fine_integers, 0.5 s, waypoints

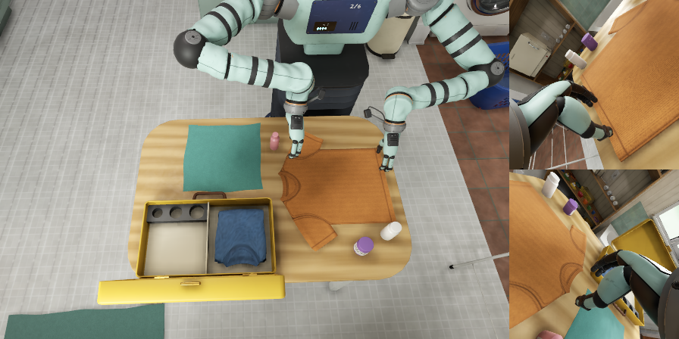R 449 -154 138, 0 -10 -99, 100 -1 0, 51, tips 13 8 105, 17 71 105, 4 71 105. L 449 148 37, 0 1 -100, -100 0 0, 51, tips 13 -7 105, 17 -71 105, 4 -72 105. Base. Camera 960 -288 981, -46 2 -89, 3 100 1
44937,-15351,13815,21786,21593,-1091,5110,1277,752,10458,1746,7134,10519,361,7110,10524,44923,14850,3695,-22120,22213,173,5116,1284,-748,10466,1744,-7098,10531,364,-7150,10518,0,0,0

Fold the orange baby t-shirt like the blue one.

44937,-15348,13806,21780,21585,-1108,5153,1292,715,10456,1819,7170,10581,359,7184,10520,44868,14868,1467,-22153,22246,-85,5164,1297,-726,10466,1740,-7083,10531,362,-7181,10517,0,-5,0
